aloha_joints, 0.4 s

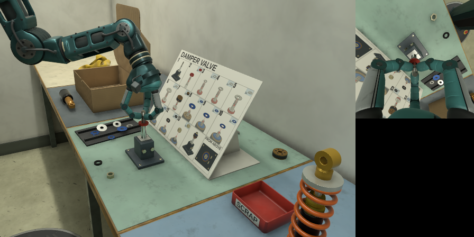R joints 53 12 94 -26 -76 -144, 288 -361 133, -6 0 -100, 1 100 0, 10, tips 0 -13 136, 11 6 136, -13 7 136. Torso joints 813. Base. Camera -282 -906 501, 73 54 -42, 61 -80 3
[0.917, 0.213, 1.649, -0.460, -1.334, -2.514, 0.07, 0.000, -0.013, 0.136, 0.011, 0.006, 0.136, -0.013, 0.007, 0.136, 0.813, 0.000, 0.000, 0.000]

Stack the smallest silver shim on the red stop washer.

[0.917, 0.208, 1.604, -0.466, -1.288, -2.490, 0.05, 0.000, -0.012, 0.136, 0.010, 0.005, 0.136, -0.012, 0.006, 0.136, 0.813, 0.000, 0.000, 0.000]
